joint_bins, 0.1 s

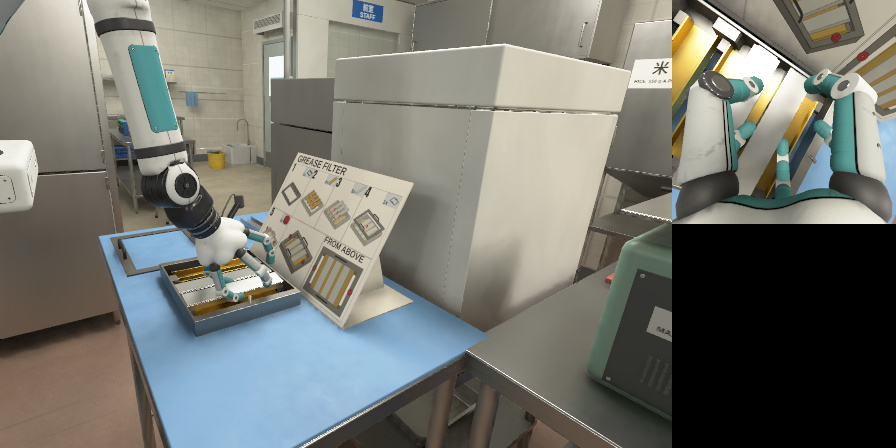R joints 37 38 131 118 28 -42, 494 -190 55, 56 11 -82, -25 -92 -29, 83, tips 0 -50 147, 47 -16 147, 29 40 147, -30 38 146, -46 -13 146. Torso joints 782. Base. Camera 220 -859 408, 56 77 -32, 82 -58 4

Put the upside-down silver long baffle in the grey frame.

128 128 128 127 128 129 146 128 128 128 128 128 128 128 128 128 128 128 128 127 128 128 128 128 128 128
